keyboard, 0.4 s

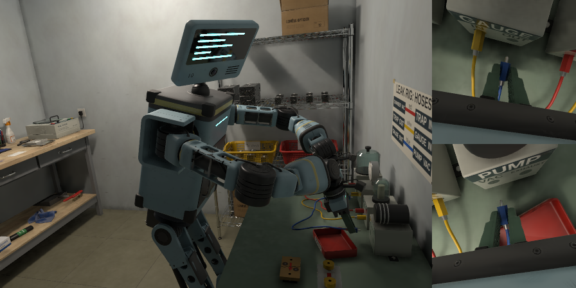R 388 573 959, 36 92 -14, -33 -1 -94, 14. L 460 574 1197, 37 93 -10, -25 0 -97, 14. Base. Camera 1473, -2 26 97, 100 9 0

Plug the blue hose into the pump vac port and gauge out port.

R> d3 f4 w3 q1 x14 L> f4 s1 e1 x14
